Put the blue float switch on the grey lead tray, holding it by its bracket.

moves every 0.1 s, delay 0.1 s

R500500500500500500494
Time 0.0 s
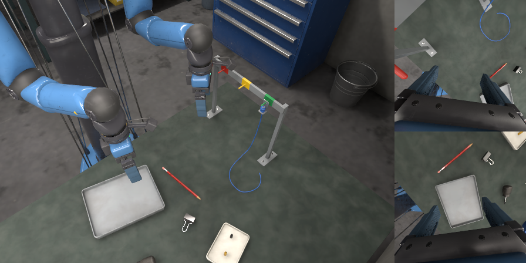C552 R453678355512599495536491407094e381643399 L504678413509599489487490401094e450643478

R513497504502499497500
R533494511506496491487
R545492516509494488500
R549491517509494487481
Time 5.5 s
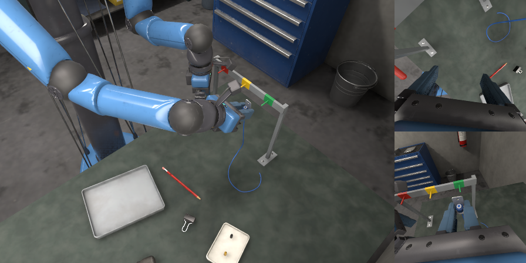C552 R530646382569549553561500421020e416628384 L504678413509599489487490401094e450643478

R482449493500504500500
R479451492501504500500
R473454491501504499500
R468458489501505499500
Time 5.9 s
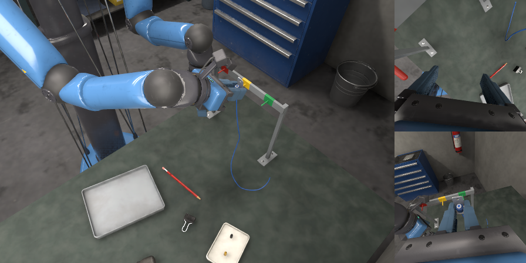C552 R521624379573549548555499417020e413630383 L504678413509599489487490401094e450643478

R463464488501505499500
R459470486501505499500
R455478485501505499500
R453483484501504499500
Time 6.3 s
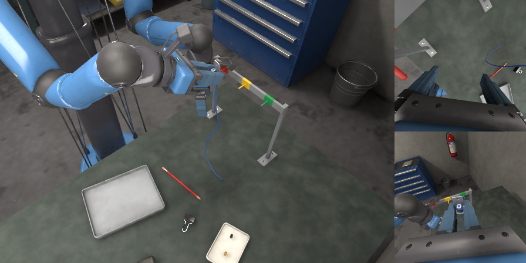C552 R504610373578547542548499412020e405633382 L504678413509599489487490401094e450643478

R451489483500504500500
R450493483500504500500
R450495483501504499500
R450496483501504499500
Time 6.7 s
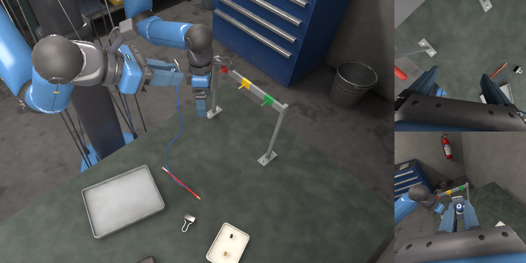C552 R482606365581546536542499409020e393637382 L504678413509599489487490401094e450643478

R449496483501504500500
R450496483500504500500
R453496484500504500500
R457496485501504500500
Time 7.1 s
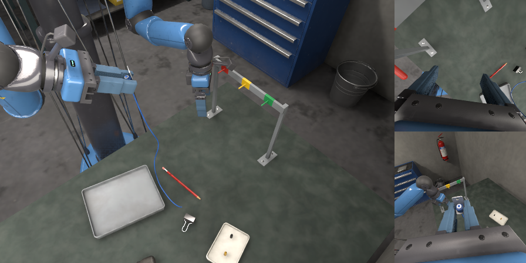C552 R460604357584545531535499406020e383639382 L504678413509599489487490401094e450643478

R462497486501505499500
R468497488500505499500
R474498491500504500500
R480498492500504500500
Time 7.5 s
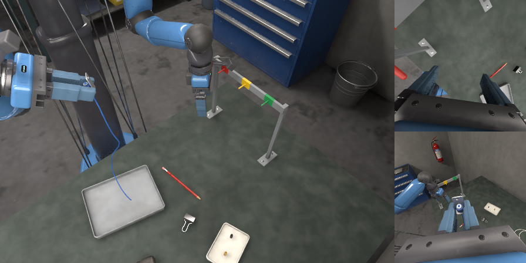C552 R444603352586544525528499404020e377640383 L504678413509599489487490401094e450643478

R487498494
R493499497
R497500498
hold
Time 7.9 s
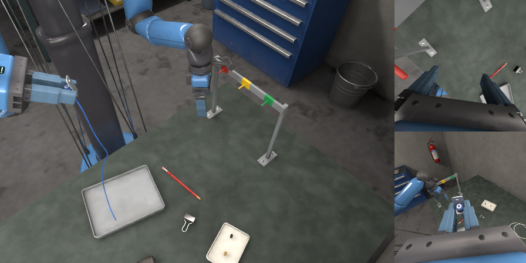C552 R439602350587544522525500403020e376640382 L504678413509599489487490401094e450643478

R500499500
hold
hold
hold
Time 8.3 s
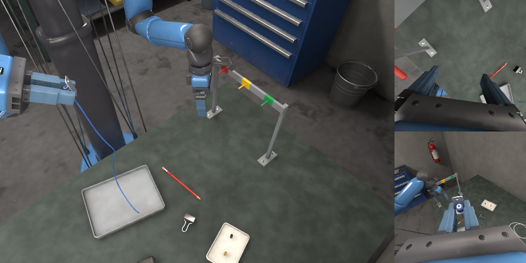C552 R439602349587544523525500403020e376640382 L504678413509599489487490401094e450643478

hold
hold
hold
hold
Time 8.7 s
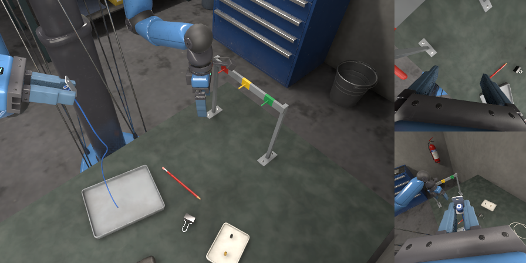C552 R439602349587544523525500403020e376640382 L504678413509599489487490401094e450643478

hold
R499523500500500503500
R499546499499500507500
R500553496498500509500
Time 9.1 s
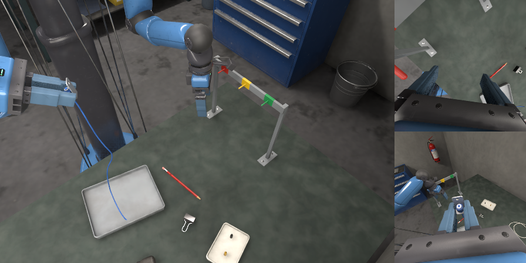C552 R439609349585547523525500403020e374642389 L504678413509599489487490401094e450643478

R501550492497500510500
R501549488497500510500
R501548485497500511500
R501548487497500512500
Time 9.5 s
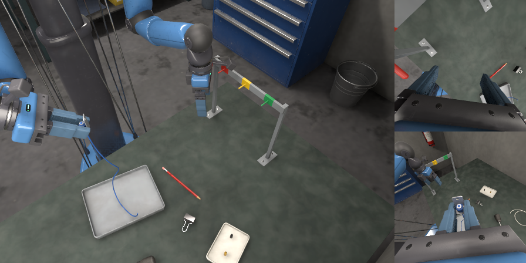C552 R440631345578559521526500403020e373643395 L504678413509599489487490401094e450643478

R500548491496500513500
R498548496495499514500
R496547501495497516500
R495547507494496517500
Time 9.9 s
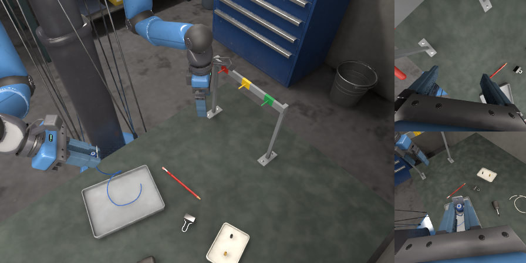C552 R439653342564575518528500404020e373643398 L504678413509599489487490401094e450643478

R495545509494496517500
R494543510494496517500
R494543510494496517500
R494543510494496516500
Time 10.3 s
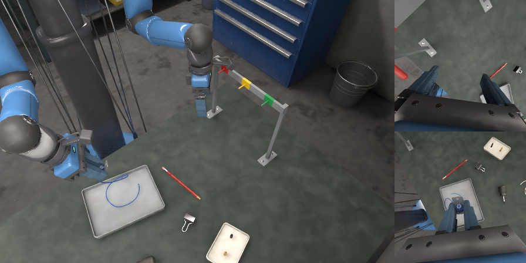C552 R437673346541590514534499406020e372644403 L504678413509599489487490401094e450643478

R494541509494496516500
R494539508494495516500
R494536507493494516500
R495534506492493515500
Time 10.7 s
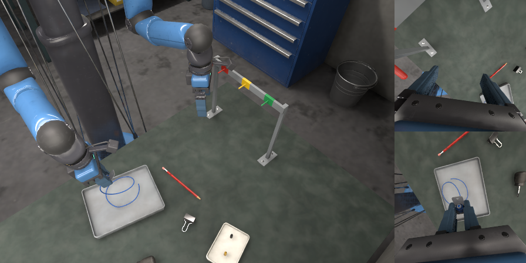C552 R434691350517598507541499409020e371644404 L504678413509599489487490401094e450643478

R495533506492492514500
R495531505492492514500
R496529504492492514500
R496529504492492514500
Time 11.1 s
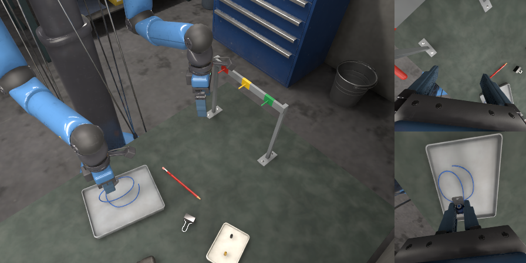C552 R432706352494600495552498415020e373644403 L504678413509599489487490401094e450643478

R495528503492493514500
R496523501493495512500
R498517500493498510500
R499508500496500506500
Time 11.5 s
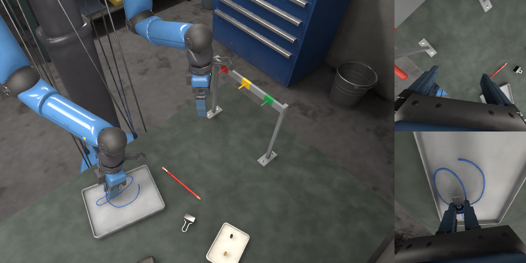C552 R430717353476595482560500420020e378643401 L504678413509599489487490401094e450643478

R499502500
R499501500500500500500
hold
hold
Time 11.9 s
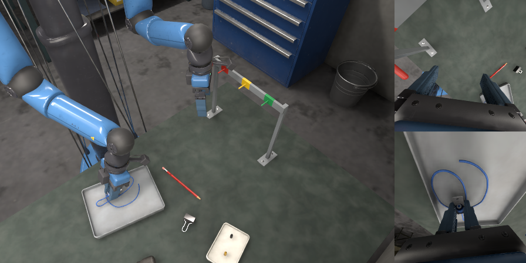C552 R430718353473594479560499420020e378643401 L504678413509599489487490401094e450643478

hold
R499501500501500500515
hold
hold
hold
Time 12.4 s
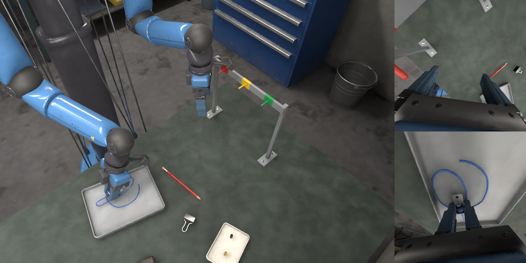C552 R430718353473594479560500420034e378643401 L504678413509599489487490401094e450643478

hold
hold
R499491500
R499473500500501499500
